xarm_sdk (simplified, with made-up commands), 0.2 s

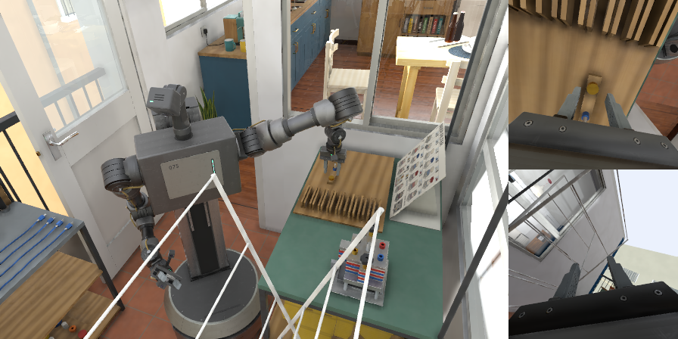R 344 -174 785, 81 19 55, -31 -67 68, 50. L 65 629 849, 0 0 -100, -66 -75 0, 46. Base. Camera 1220 -90 1862, -77 23 -59, 33 94 -6
right.set_servo_cartesian([344.2, -173.6, 785.3, 50.7, -28.8, 124.7])
right.set_gripper_position(388)
left.set_servo_cartesian([65.3, 629.0, 848.6, 180.0, -0.1, -41.2])
left.set_gripper_position(353)
base.move(0.0, 0.0, 0.0)

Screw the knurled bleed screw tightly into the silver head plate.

right.set_servo_cartesian([344.2, -173.5, 785.3, 50.7, -28.8, 124.7])
left.set_servo_cartesian([66.3, 629.4, 844.4, 180.0, -0.2, -41.2])
